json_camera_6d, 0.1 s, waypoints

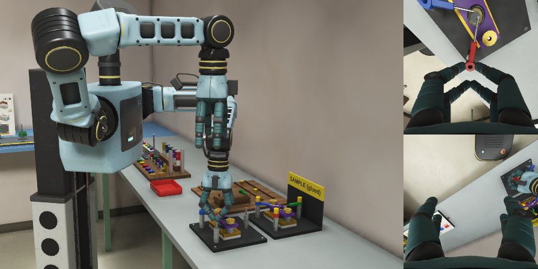R 23 3 911, -1 98 20, 16 -20 97, 112, tips 19 -66 131, 19 66 131, -19 66 131, -19 -66 131. L 42 231 1190, -3 99 13, 98 6 -21, 12, tips 19 13 130, 19 -15 131, -19 -6 128, -19 5 128. Base. Camera 566, 1 -98 -20
{"right": {"position": [0.023, 0.003, 0.911], "rotation": [-0.987, -0.040, 0.156, 0.160, -0.199, 0.967], "gripper": 0.112, "thumb": [0.019, -0.066, 0.131], "index": [0.019, 0.066, 0.131], "middle": [-0.019, 0.066, 0.131], "ring": [-0.019, -0.066, 0.131]}, "left": {"position": [0.042, 0.231, 1.190], "rotation": [0.219, -0.118, 0.968, 0.975, 0.058, -0.214], "gripper": 0.012, "thumb": [0.019, 0.013, 0.130], "index": [0.019, -0.015, 0.131], "middle": [-0.019, -0.006, 0.128], "ring": [-0.019, 0.005, 0.128]}, "base": [0.000, 0.000, 0.000]}

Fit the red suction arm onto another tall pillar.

{"right": {"position": [0.023, 0.003, 0.911], "rotation": [-0.987, -0.039, 0.156, 0.160, -0.198, 0.967], "gripper": 0.112, "thumb": [0.019, -0.066, 0.131], "index": [0.019, 0.066, 0.131], "middle": [-0.019, 0.066, 0.131], "ring": [-0.019, -0.066, 0.131]}, "left": {"position": [0.042, 0.233, 1.191], "rotation": [0.214, -0.119, 0.970, 0.976, 0.055, -0.208], "gripper": 0.001, "thumb": [0.019, 0.004, 0.127], "index": [0.019, 0.001, 0.124], "middle": [-0.019, 0.002, 0.124], "ring": [-0.019, -0.003, 0.124]}, "base": [0.000, 0.000, 0.000]}
